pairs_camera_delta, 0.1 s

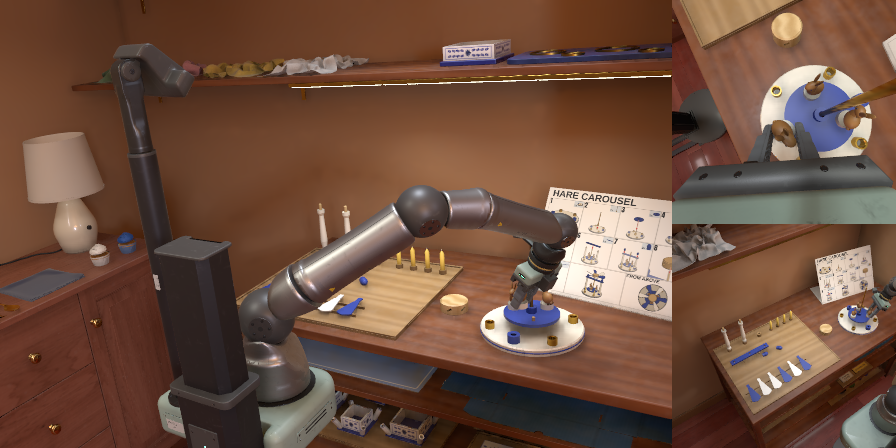R 442 182 1512, -17 75 64, 82 -25 52, 31. Camera 1594, -10 -94 -32

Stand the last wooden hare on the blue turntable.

position x=+27 y=+5 z=+9 rotation rx=-0.1 ry=-3.1 rz=-1.2 grip=-10
